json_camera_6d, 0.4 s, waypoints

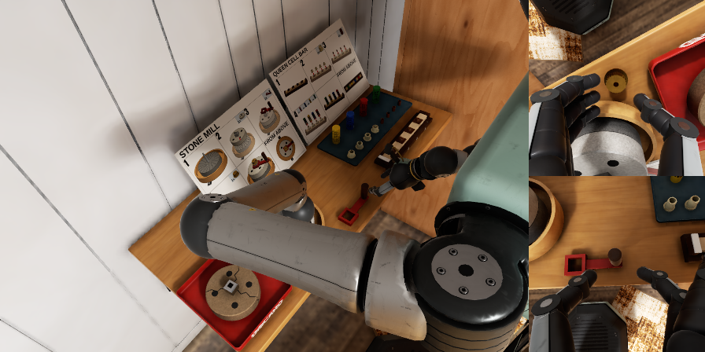R 340 19 1173, -38 23 90, 64 -63 44, 49, tips 0 -34 145, 23 101 131, 0 33 146, -23 99 133. L 106 230 1080, 13 66 74, -95 30 -10, 41, tips 0 30 145, 23 -29 146, 0 -29 147, -23 -29 147. Base. Camera 1038, -13 -66 -74
{"right": {"position": [0.340, 0.019, 1.173], "rotation": [-0.666, -0.740, -0.095, 0.641, -0.632, 0.436], "gripper": 0.049, "thumb": [0.000, -0.034, 0.145], "index": [0.023, 0.101, 0.131], "middle": [0.000, 0.033, 0.146], "ring": [-0.023, 0.099, 0.133]}, "left": {"position": [0.106, 0.230, 1.080], "rotation": [0.288, 0.693, -0.661, -0.949, 0.298, -0.102], "gripper": 0.041, "thumb": [0.000, 0.030, 0.145], "index": [0.023, -0.029, 0.146], "middle": [0.000, -0.029, 0.147], "ring": [-0.023, -0.029, 0.147]}, "base": [0.000, 0.000, 0.000]}

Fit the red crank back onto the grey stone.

{"right": {"position": [0.325, 0.032, 1.210], "rotation": [-0.666, -0.739, -0.101, 0.640, -0.636, 0.432], "gripper": 0.037, "thumb": [0.000, -0.027, 0.145], "index": [0.023, 0.103, 0.129], "middle": [0.000, 0.026, 0.146], "ring": [-0.023, 0.102, 0.129]}, "left": {"position": [0.106, 0.230, 1.080], "rotation": [0.289, 0.693, -0.661, -0.949, 0.299, -0.102], "gripper": 0.041, "thumb": [0.000, 0.031, 0.145], "index": [0.023, -0.029, 0.147], "middle": [0.000, -0.029, 0.147], "ring": [-0.023, -0.029, 0.147]}, "base": [0.000, 0.000, 0.000]}
